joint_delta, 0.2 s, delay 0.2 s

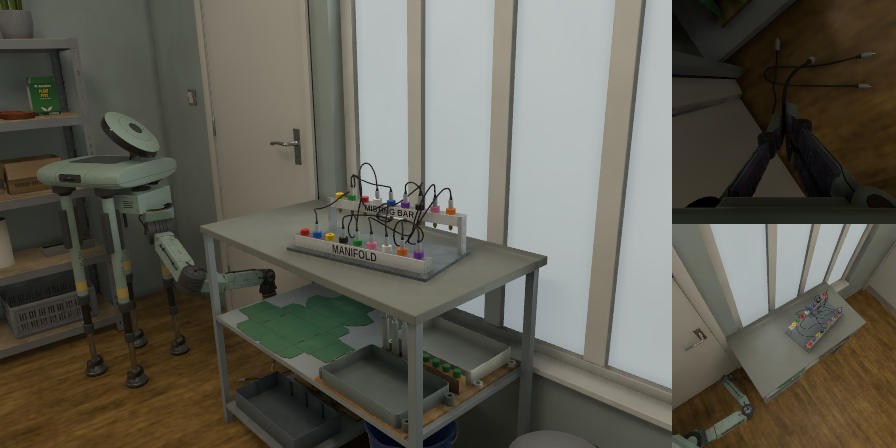R joints 38 71 -110 106 55 -76 -44, 687 138 217, 19 -2 -98, -85 -50 -16, 3. Torso joints 259. Base. Camera 1815 -1765 1313, -38 88 -27, 92 39 -4

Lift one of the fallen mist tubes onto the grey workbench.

R537575578621560423531497 B500500500
